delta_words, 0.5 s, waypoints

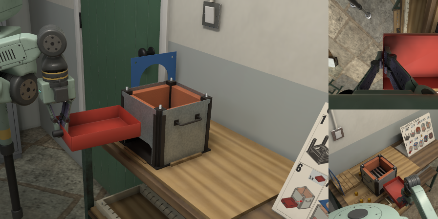R -262 461 922, 2 100 1, 86 -2 51, 3. Base. Camera 600, 1 39 92, 100 -4 0

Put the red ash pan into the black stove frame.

R right 12 down 90 away 7 tipaway 0 close 2 B500500500
